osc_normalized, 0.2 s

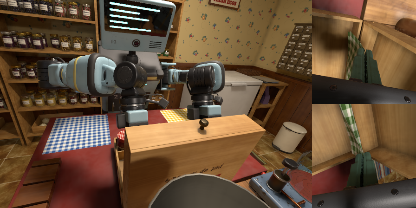R 689 -89 160, 45 1 -89, 89 0 45, 2. L 688 131 158, 44 -1 -90, 90 1 44, 2. Base. Camera 978 -168 468, -83 34 -45, 32 94 11

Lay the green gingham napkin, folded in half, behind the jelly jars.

[0.018, 0.001, -0.059, 0.000, 0.000, 0.000, 1.00, 0.014, -0.001, -0.056, 0.000, 0.000, 0.000, 0.90, 0.000, 0.000, 0.000]
